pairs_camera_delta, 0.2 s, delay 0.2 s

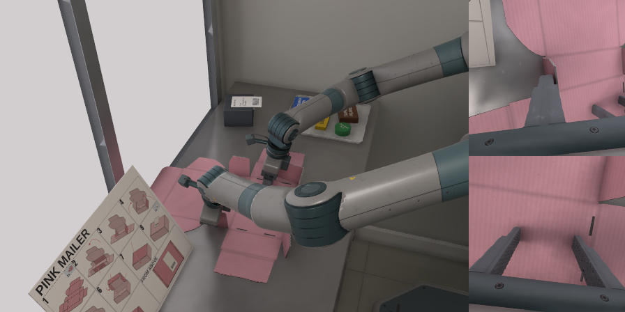R 98 114 1537, -15 74 65, 29 -60 75, 86. L -57 173 1388, -5 41 91, 24 -88 41, 0. Base. Camera 1051, -4 -79 -61

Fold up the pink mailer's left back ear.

R: position x=+1 y=+16 z=+14 rotation rx=-0.1 ry=-0.1 rz=+0.1 | L: position x=+22 y=-45 z=+69 rotation rx=-0.7 ry=+0.0 rz=+0.1 grip=+38 | base forward=+0 left=+0 turn_left=+0.0
